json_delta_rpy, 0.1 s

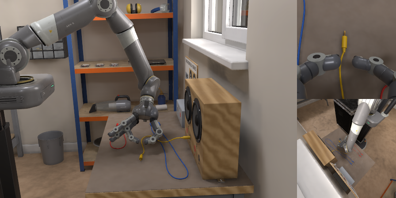R 527 -21 48, -17 -67 -73, -98 13 12, 17, tips 0 -21 158, 30 125 157, 0 19 160, -30 125 157. Camera 500 -1142 537, 5 96 -26, 100 -6 -3

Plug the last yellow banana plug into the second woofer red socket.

{"arm": {"position": {"x": -1.4, "y": -7.3, "z": -5.0}}}
